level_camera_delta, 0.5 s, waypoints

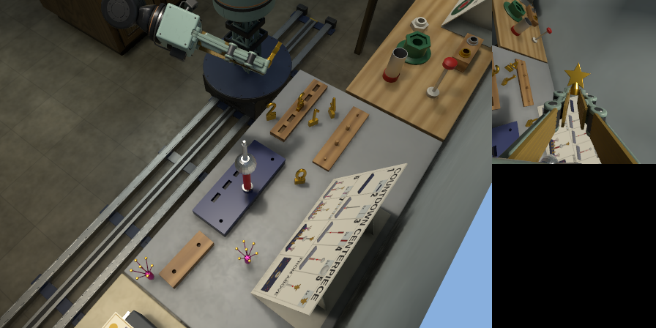R 4 717 673, 92 31 -25, 11 -81 -58, 17. Base. Camera 1077, -3 87 48, 100 4 0

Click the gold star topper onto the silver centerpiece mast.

R465512446540530456484 B500500500
